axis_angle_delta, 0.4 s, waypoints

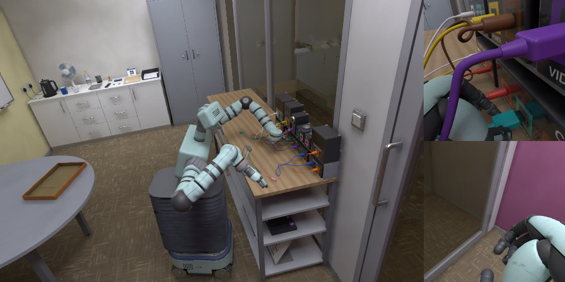R 471 -404 242, 46 24 -85, 47 -88 0, 13, tips 14 21 90, 14 57 91, 5 37 62. L 650 315 38, 58 23 -78, 31 -95 -5, 5, tips 12 -28 104, 13 -53 105, 5 -38 53. Base. Camera 451 -1340 1013, -17 86 -49, 98 11 -13

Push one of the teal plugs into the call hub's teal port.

right position: 0.1 0.0 0.0; rotation: -0.08 1.00 0.03 0.1; gripper: 1.3; thumb: 0.0 0.0 0.0; index: 0.0 0.0 0.0; middle: 0.0 0.0 -0.1
left position: 0.4 0.1 0.0; rotation: 0.24 0.16 -0.96 0.1; gripper: 0.0; thumb: 0.7 -3.7 -2.3; index: 0.8 3.8 -2.6; middle: 0.0 0.0 0.1
base: 0.0 0.0 0.0
